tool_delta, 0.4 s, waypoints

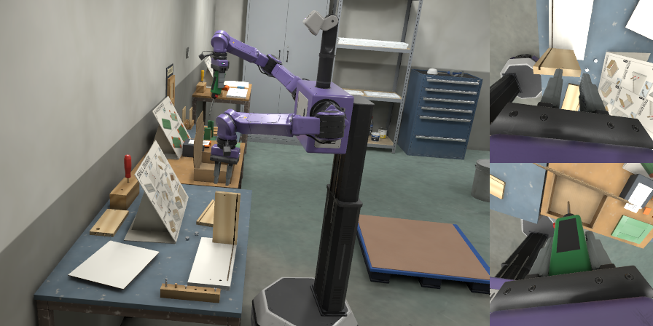R -99 411 2293, 1 100 -1, -45 1 89, 46. L -37 613 1545, -6 100 -6, -99 -5 14, 30. Base. Camera 878, 2 33 94, 100 -7 0

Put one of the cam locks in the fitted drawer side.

R502500500500500500490 L509620488481530534496
